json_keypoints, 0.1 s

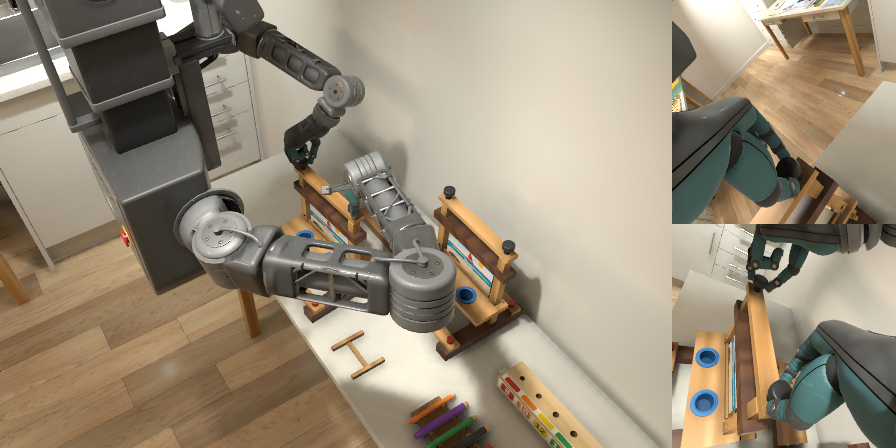R 389 -78 312, 0 0 -100, 44 90 0, 10, tips 17 30 124, 15 65 125, 6 45 63, -10 43 56. L 369 122 313, 0 0 -100, 94 -34 0, 10, tips 14 -29 124, 17 -64 125, 7 -45 63, -10 -43 55. Base. Camera -153 -946 1366, 34 59 -73, 85 -52 -3
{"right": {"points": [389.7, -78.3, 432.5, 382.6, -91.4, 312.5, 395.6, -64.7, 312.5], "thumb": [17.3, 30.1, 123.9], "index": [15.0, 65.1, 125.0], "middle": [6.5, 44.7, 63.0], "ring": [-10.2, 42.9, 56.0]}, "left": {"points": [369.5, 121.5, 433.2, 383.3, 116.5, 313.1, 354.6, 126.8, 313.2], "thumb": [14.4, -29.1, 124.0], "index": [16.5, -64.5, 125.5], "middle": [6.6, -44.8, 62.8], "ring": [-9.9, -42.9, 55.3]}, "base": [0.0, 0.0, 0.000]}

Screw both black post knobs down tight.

{"right": {"points": [389.8, -78.3, 432.4, 384.8, -87.0, 312.4, 393.6, -69.1, 312.4], "thumb": [19.1, 54.6, 114.4], "index": [19.5, 41.1, 115.5], "middle": [6.5, 44.8, 63.0], "ring": [-10.2, 42.1, 56.7]}, "left": {"points": [369.3, 121.2, 433.3, 378.4, 118.2, 313.3, 359.5, 124.8, 313.4], "thumb": [16.8, -49.2, 117.0], "index": [18.7, -44.4, 118.0], "middle": [6.5, -44.5, 63.5], "ring": [-9.9, -42.7, 55.5]}, "base": [-0.2, 0.0, 0.000]}
